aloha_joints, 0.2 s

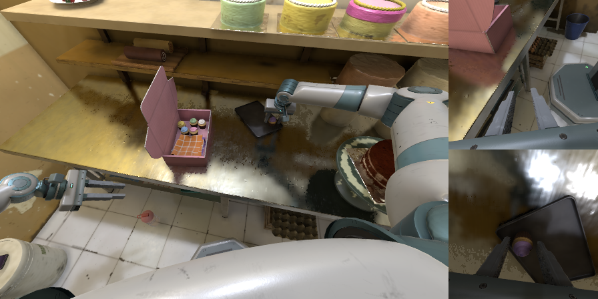R joints 74 52 -93 92 59 -65 69, 699 -394 37, 33 -12 -94, 34 94 0, 56. L joints 32 78 -63 109 -61 45 -80, 445 335 38, 10 -70 -70, -99 -14 0, 33. Torso joints 767. Base. Head -12 54. Camera 126 -14 662, 57 -12 -81, -20 -98 0
[0.561, 1.362, -1.096, 1.900, -1.065, 0.778, -1.392, 0.26, 1.284, 0.902, -1.629, 1.605, 1.026, -1.141, 1.205, 0.44, 0.767, 0.000, 0.000, 0.000, -0.201, 0.948]

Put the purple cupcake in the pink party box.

[0.561, 1.362, -1.096, 1.900, -1.065, 0.778, -1.393, 0.26, 1.278, 0.898, -1.629, 1.595, 1.022, -1.134, 1.203, 0.44, 0.767, 0.000, 0.000, 0.000, -0.200, 0.948]
